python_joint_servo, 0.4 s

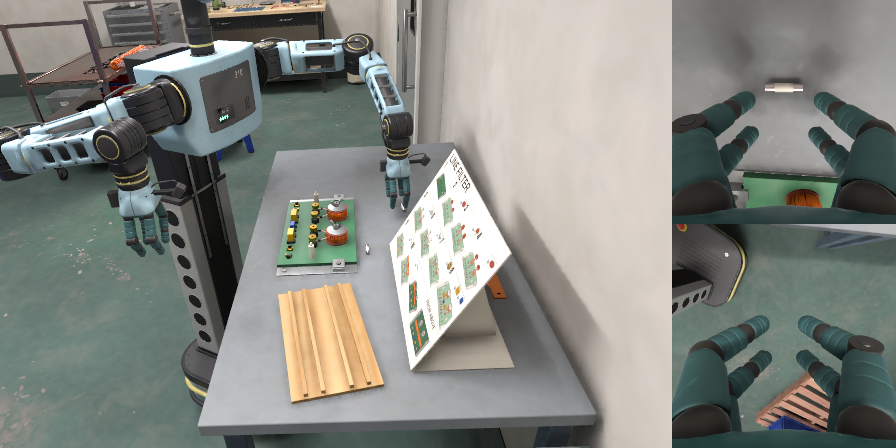R joints 102 125 -91 137 -88 101 -110, 240 -442 199, 1 0 -100, 54 -84 0, 24, tips 19 -20 131, 19 20 131, -19 20 131, -19 -20 131. L joints 94 34 -119 85 -84 64 -10, 514 185 40, -1 1 -100, 53 -85 -1, 50, tips 19 33 131, 19 -32 131, -19 -33 131, -19 32 131. Torso joints 752. Base. Camera 966 -953 713, -43 74 -53, 88 47 -6
right.servo_j([1.781, 2.180, -1.593, 2.390, -1.544, 1.755, -1.926])
right.gripper.move(0.024)
right.move_thumb(0.019, -0.020, 0.131)
right.move_index(0.019, 0.020, 0.131)
right.move_middle(-0.019, 0.020, 0.131)
right.move_ring(-0.019, -0.020, 0.131)
left.servo_j([1.644, 0.592, -2.084, 1.477, -1.457, 1.121, -0.172])
left.gripper.move(0.050)
left.move_thumb(0.019, 0.033, 0.131)
left.move_index(0.019, -0.032, 0.131)
left.move_middle(-0.019, -0.033, 0.131)
left.move_ring(-0.019, 0.032, 0.131)
torso.move(0.752)
base.move(0.000, 0.000, 0.000)

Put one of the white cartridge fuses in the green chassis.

right.servo_j([1.781, 2.181, -1.593, 2.391, -1.545, 1.755, -1.926])
right.gripper.move(0.023)
right.move_middle(-0.019, 0.019, 0.131)
right.move_ring(-0.019, -0.019, 0.131)
left.servo_j([1.589, 0.571, -2.094, 1.436, -1.483, 1.075, -0.180])
left.move_thumb(0.019, 0.034, 0.131)
left.move_index(0.019, -0.033, 0.131)
left.move_ring(-0.019, 0.033, 0.131)
